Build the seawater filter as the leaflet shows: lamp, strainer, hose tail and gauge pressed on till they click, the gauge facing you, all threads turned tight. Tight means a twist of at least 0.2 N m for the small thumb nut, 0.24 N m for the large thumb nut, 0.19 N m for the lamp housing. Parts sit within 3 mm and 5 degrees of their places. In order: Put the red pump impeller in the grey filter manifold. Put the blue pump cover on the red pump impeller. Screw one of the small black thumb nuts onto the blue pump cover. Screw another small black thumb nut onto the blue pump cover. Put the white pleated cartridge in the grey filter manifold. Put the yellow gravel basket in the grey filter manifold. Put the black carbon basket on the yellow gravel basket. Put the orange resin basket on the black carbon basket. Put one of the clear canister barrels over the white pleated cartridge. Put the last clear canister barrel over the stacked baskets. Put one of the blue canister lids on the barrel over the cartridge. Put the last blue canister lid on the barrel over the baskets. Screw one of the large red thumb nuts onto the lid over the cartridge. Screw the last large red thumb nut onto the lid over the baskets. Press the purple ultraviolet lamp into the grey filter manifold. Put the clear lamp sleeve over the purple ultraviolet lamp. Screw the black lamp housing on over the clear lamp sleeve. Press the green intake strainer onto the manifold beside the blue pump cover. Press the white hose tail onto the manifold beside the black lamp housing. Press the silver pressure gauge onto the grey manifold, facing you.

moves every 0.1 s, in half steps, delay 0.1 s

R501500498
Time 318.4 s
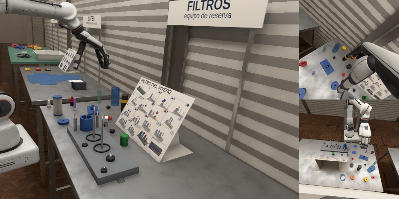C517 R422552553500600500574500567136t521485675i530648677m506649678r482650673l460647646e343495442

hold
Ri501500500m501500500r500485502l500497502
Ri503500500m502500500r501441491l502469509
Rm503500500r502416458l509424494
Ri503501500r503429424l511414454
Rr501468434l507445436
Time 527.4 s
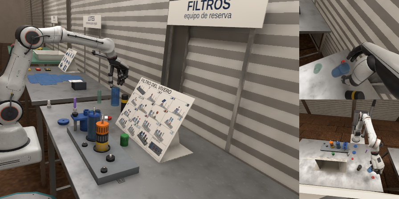C517 R450589611501600500546500589075t521518676i534614678m509615678r486557594l470556585e363518510

R499532498t500502500i500498500m500498500
R499526498t501505500l500500499
R499518498t500502500i500498500l500499500
Rt500505500i500498500m500498500l500500499
Rt500499500i500499500m500499500l501500500
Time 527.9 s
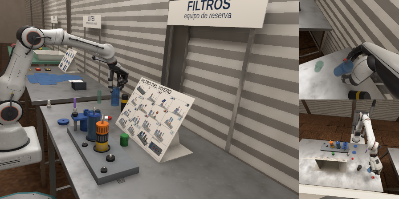C517 R450597611500600500546500589070t521522676i534613678m509613678r486557593l470555584e363518511

Rt500502500i500497500m500498500
R499498498t500504500i500495500m500495500
Ri500495500
Rt500504500i500495500m500495500
Rt500503500i500495500m500495500
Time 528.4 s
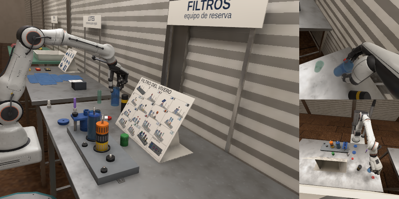C517 R450597611500600500546500589060t521526677i534607678m509607678r486557593l470556584e363518511

Rt500503500i500495500m500495500
Rt500504500i500495500m500495500
Rt500499500i500499500m500500501
Rt500507499i500497499m500498499r500500499l500500499
Rt501514498i499494499m500495498r500500496l500500496
Rt501520496i499491498m500492497l501500496
Rr500500496l501501496
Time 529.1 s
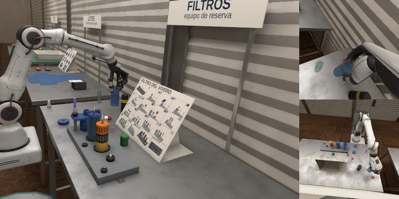C517 R450597611500600500546500589053t521529677i534603678m509602678r486557592l470556583e363518511

Rt501519497i499489498m500490498r500500496l501501496
Rt501518497r500500496
Rr500501496l500501497
R499494496r500501496l500501497
R500478485
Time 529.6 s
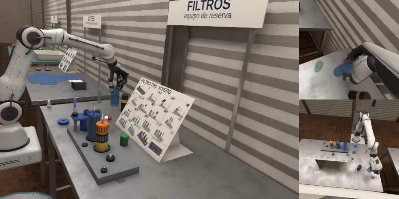C517 R450597611500600500546500589051t521529677i534602678m509602678r486557586l470557577e363518511

R500460471t502519496r499501496l500501497
R502452442
R505456416
R508456398r500502499l500501499
R507458396
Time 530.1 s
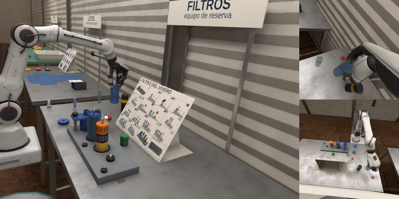C517 R450588600500600500546500589051t522529676i534602678m509602678r486558581l469559573e359516504

R507460396
R505462393r499502499
R507462394
R507464394
R507464396
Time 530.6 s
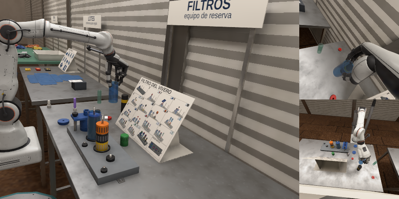C517 R452578572501600501546499589051t522529676i534602678m509602678r485561580l469560572e349513494

R507464396
R507464396498500501500
R507464396
R507464394
R507464394
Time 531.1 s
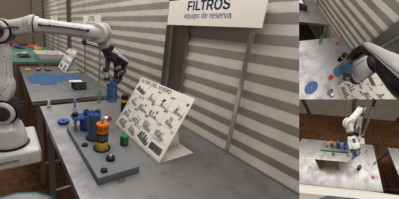C517 R454568544501600502546498589051t522529676i534602678m509601678r485561580l469560572e342513490

R507466394
R507466394
R507466394
R508468392
R507470394
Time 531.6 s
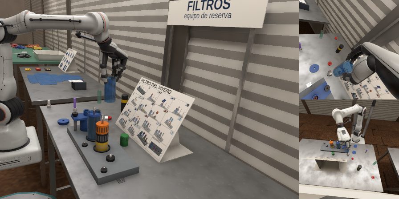C517 R456559516501600502546498589051t522529676i534602678m509601678r485561580l469560572e344513490

R508470392
R508472392
R507474394
R508476392
R509478390
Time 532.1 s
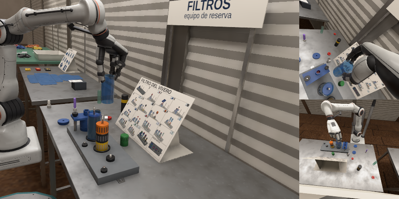C517 R458551487501600501546498589051t522529676i534602678m509601678r485561580l469560572e352513486

R507484390
R505492393
R506504398
R507518409
R505536439
